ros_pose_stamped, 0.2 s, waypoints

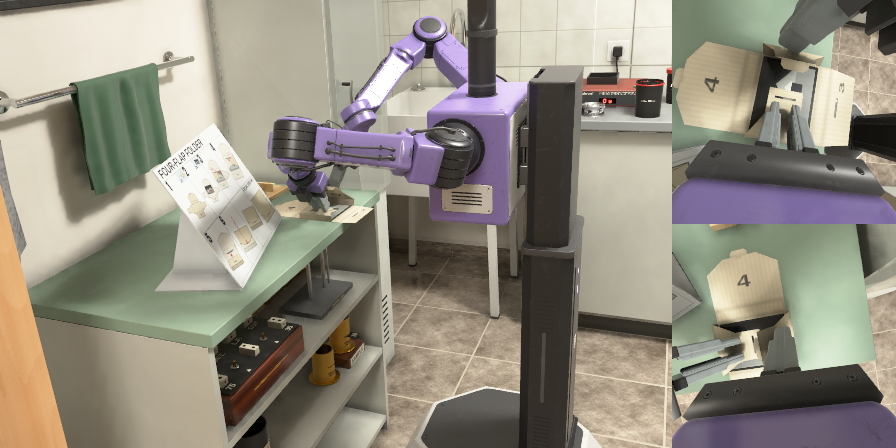R 476 -103 58, 42 -3 -91, -6 -100 0, 0. L 476 -15 30, -2 -59 -81, -100 4 -1, 15. Base. Camera -294 1541 626, 40 -85 -35, -91 -40 -8
right_pose: {position: {x: 0.4758, y: -0.1033, z: 0.0577}, orientation: {x: 0.976, y: -0.032, z: 0.215, w: 0.008}}
right_gripper: {position: 0.0000}
left_pose: {position: {x: 0.4760, y: -0.0149, z: 0.0300}, orientation: {x: 0.656, y: -0.688, z: 0.218, w: 0.220}}
left_gripper: {position: 0.0154}
base: {forward: 0.0000, left: 0.0000, turn_left: 0.000}

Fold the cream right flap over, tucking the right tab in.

right_pose: {position: {x: 0.4771, y: -0.0943, z: 0.0500}, orientation: {x: 0.976, y: -0.031, z: 0.215, w: 0.007}}
left_pose: {position: {x: 0.4762, y: -0.0155, z: 0.0267}, orientation: {x: 0.656, y: -0.688, z: 0.217, w: 0.220}}
